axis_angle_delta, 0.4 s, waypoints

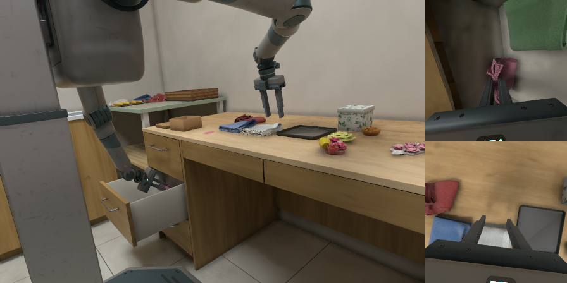R 763 1 796, 21 -1 -98, -4 -100 0, 60. L 492 557 391, 80 -3 -60, -60 2 -80, 12. Base. Camera -164 -670 962, 62 75 -23, 75 -65 -9

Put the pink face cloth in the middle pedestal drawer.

right position: 0.0 0.0 0.0; rotation: 1.00 -0.02 -0.06 0.1
left position: -6.6 0.3 -3.2; rotation: 0.03 1.00 0.01 12.5; gripper: 1.0
base: 0.0 0.0 0.0
